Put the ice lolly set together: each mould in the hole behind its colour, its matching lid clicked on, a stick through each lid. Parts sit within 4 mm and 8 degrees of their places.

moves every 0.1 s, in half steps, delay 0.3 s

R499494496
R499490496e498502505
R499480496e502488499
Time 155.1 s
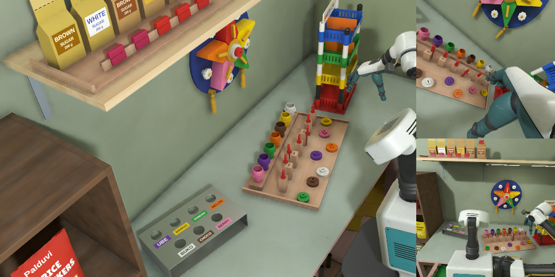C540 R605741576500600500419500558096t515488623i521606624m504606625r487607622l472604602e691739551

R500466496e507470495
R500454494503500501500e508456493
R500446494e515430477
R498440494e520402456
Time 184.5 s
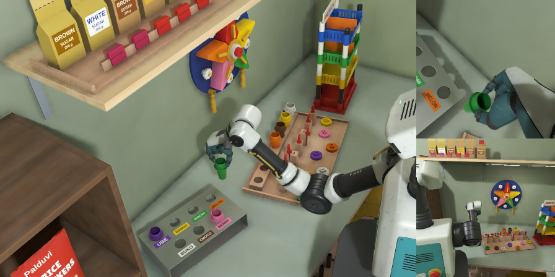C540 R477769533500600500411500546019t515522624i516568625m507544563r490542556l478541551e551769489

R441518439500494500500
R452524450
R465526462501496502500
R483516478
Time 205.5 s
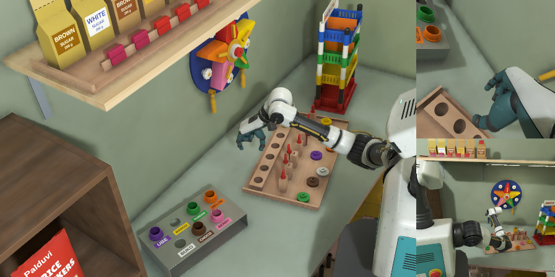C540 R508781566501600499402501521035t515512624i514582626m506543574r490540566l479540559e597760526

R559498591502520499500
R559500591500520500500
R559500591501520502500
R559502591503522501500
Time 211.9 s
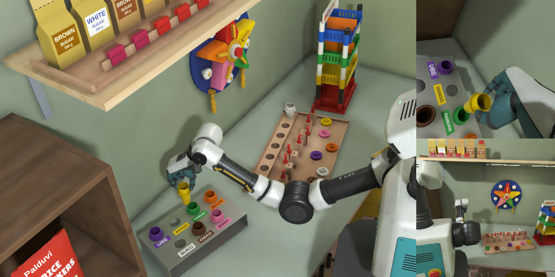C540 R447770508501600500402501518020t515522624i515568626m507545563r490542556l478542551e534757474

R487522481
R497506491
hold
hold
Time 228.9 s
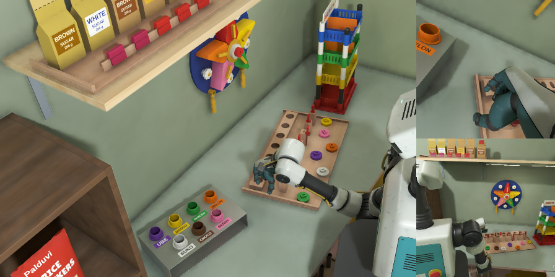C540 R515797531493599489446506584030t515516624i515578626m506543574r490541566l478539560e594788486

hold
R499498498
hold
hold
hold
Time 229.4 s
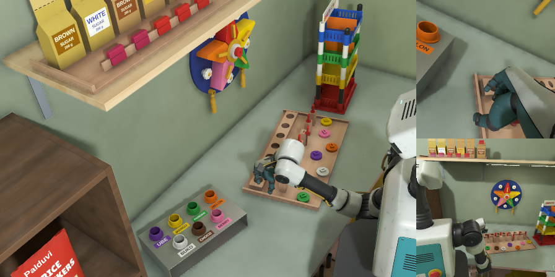C540 R514797531494599489446506584030t515516624i515578626m506543574r490541566l478539560e594788486

B498503500
B490511499
B481520499
B474528498
B471532498
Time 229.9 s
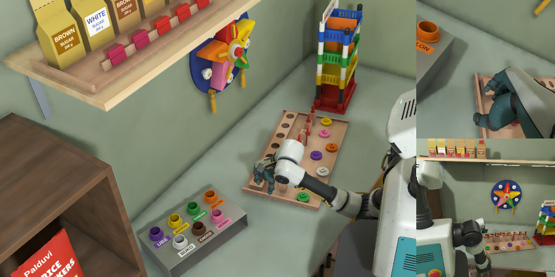C540 R514798530494599489446506584030t515516624i515578626m506543574r490541566l478539560e594788485

B473529498
B480522499
B490511499
hold
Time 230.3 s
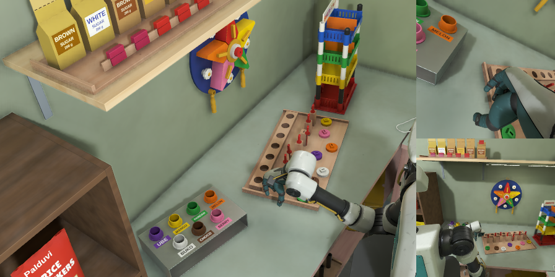C540 R522797514493599489446505584030t515516624i515578626m506543574r490541566l478539560e599789470

hold
hold
hold
hold
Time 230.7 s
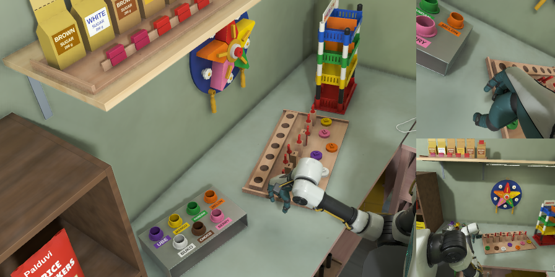C540 R524797509493599489446505584030t515516624i515578626m506543574r490541566l478539560e603788464

hold
hold
hold
R526494518503508497500t500503500i500497500
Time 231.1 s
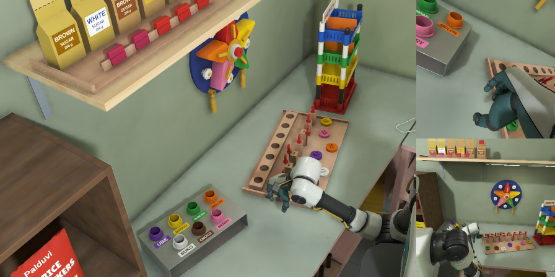C540 R524797510494599489446506584030t515516624i515578626m506543574r490541566l478539560e603788464

R553488538507518495500t500512500i500488500
R567488548509522495500t500509500i500491500
R569492549507522495500t500505499i500494499m500500499r500500499l501500499
R564498547506522493500t500503500i500496500m500501500r500499500l501500500
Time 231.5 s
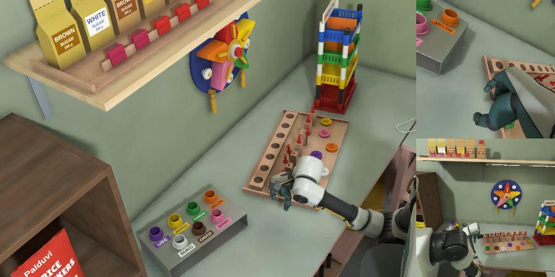C540 R527797512495599491450505586028t515517625i515576626m506543574r490541566l478539560e605788466

R556506541506520493500t500502499i500495499
R543518531507518495500t501507499i501491498m500500498r500500498l500501498
R532526522507514495500t500501500i500497500m500500501r500501500l500501500
R518520513505508496500t500504499i500496499m500500499r500501499l500500499
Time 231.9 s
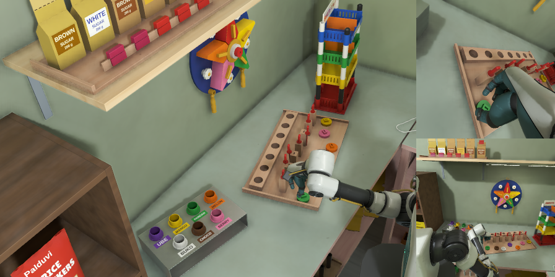C540 R542796523497600496465502594015t515526624i515567626m506544574r490540566l479539559e621782479

Rt500499500i500502500m500500501r500500501l500500501
R499498498t499499501i499504501
Ri499505501
R499498498500502500500t500499501r500500501
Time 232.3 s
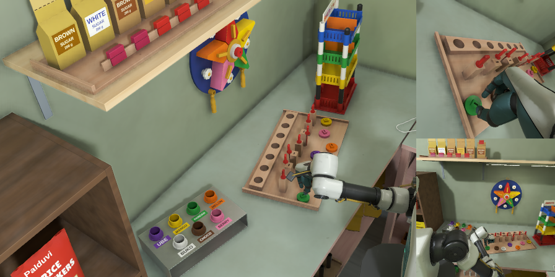C540 R548801528500600500473500596008t515530623i516561624m506544573r490541565l479539559e628778482

R497508499500504500500i500501500
R497520497500506500500
R497524497
R499522498
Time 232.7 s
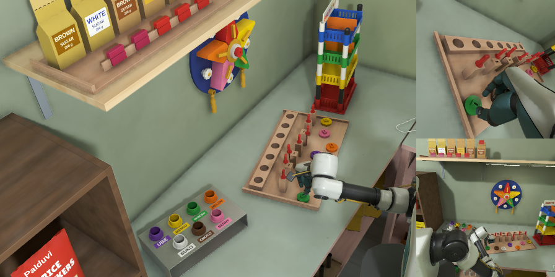C540 R548801528500600500474500596012t515528625i515565625m506544574r490540566l478539559e628779482

R499516498
R499508498
R499502498
hold
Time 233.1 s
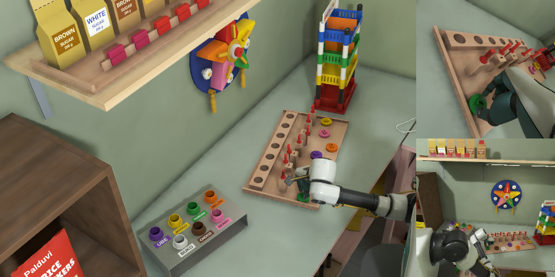C540 R547806528500600500476500597012t515528625i515565625m506544574r490540566l478539559e626781478

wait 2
Rt500506500i500495500
hold
Rt500506500i501495500
Rt500506500i501495500
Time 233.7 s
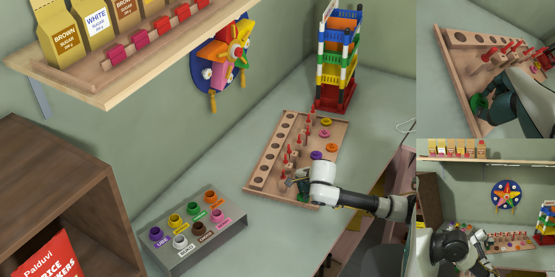C540 R547807528500600500476500597011t515528625i515565625m506544574r490540566l478539559e627782477

Rt500506500
Rt500502499i500498499
Rt501506497i501493497m500500499r500500499
Rt501511496i502488496m500500497r500500497l500500497
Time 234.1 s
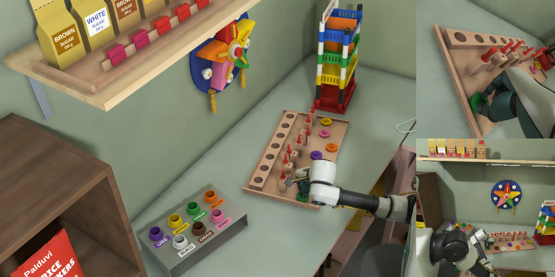C540 R547807528500600500476500597003t515534625i516560626m506544574r490540566l478539559e627782477

Rt501514495i502487495l501500497
Rm500500497r500500497
Ri501488496m500500497r500500497l501501498
Rm500500497l501500498
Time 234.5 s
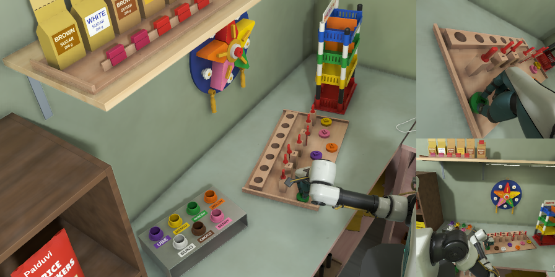C540 R547807528500600500476500597002t515535624i516559625m506544572r490540564l478540558e627782477

Ri502488496m500500497r500500497l500500498
Rm500500497r500500497l500500498
R499484498
R499460498m500500497r500501497l500501498
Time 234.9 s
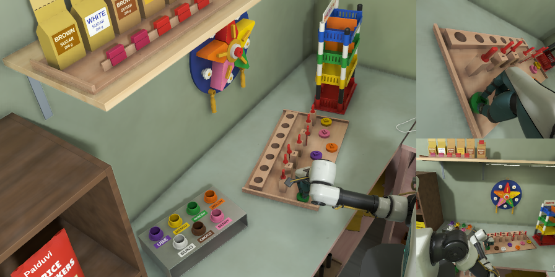C540 R547807528500600500476500597001t515536624i516559625m506544569r490540561l479540555e627782477

R481438494500498500500
R451428488500492500500
R422432484500488500500m500501498r500501499l500501499
R401446481500486500500
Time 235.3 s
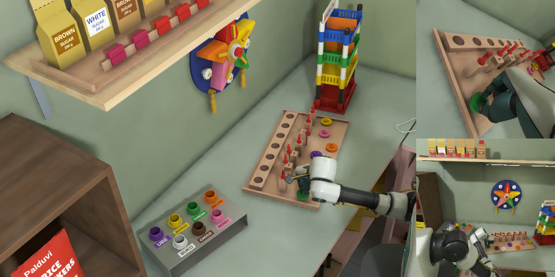C540 R547802528500600500476500597001t515536624i516559625m507544565r490541558l479541552e627781479

R394458478500486500500
R391464476500486500500t502512496r499501499
R391470476500486500500
R392474478500486500500
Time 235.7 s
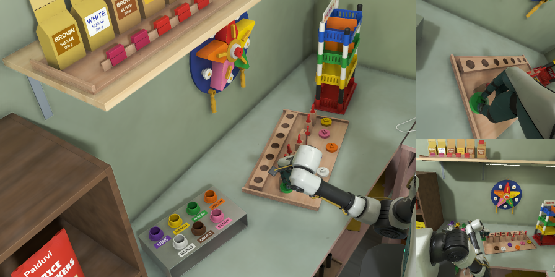C540 R530790525500600500467500595002t515536624i516559625m507545563r490542557l478542551e604784475

R391476476500486500500
R393476476503486501500
R393480476503486501500
R392482478501486502500
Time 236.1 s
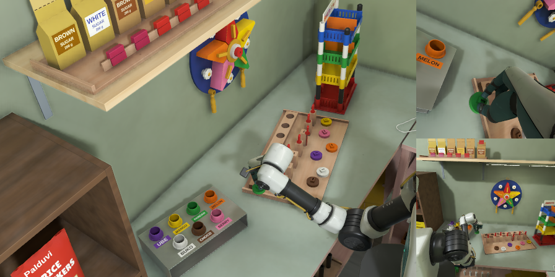C540 R507784520500600499458501591002t515536624i516559625m507545563r490542556l478542551e576781465

R392484478501486502500
R391488476501486502500
R397492476501486502500
R405496480501488502500
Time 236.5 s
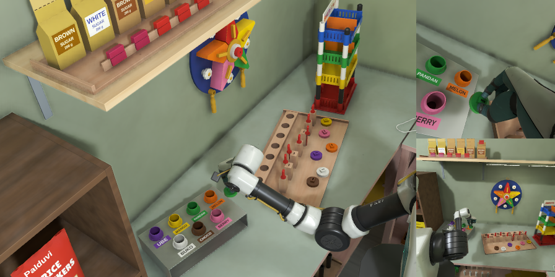C540 R483781516501600500448500586002t515536624i516559625m507545563r489542556l478542551e558771459

R417504482499490503500
R435514486499492503500
R458516490501494502500
R483508495
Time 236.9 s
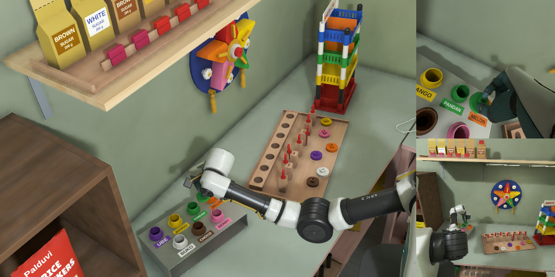C540 R461780512501600500440500580002t515536624i516559625m507545563r489542556l478542551e545757457

hold
hold
hold
hold
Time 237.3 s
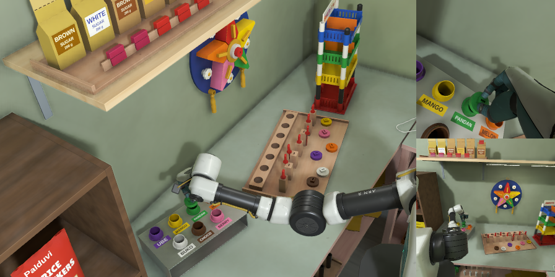C540 R453783510501600500437500578002t515536624i516559625m507545563r489542556l478542551e540749457

hold
hold
R504496499
hold
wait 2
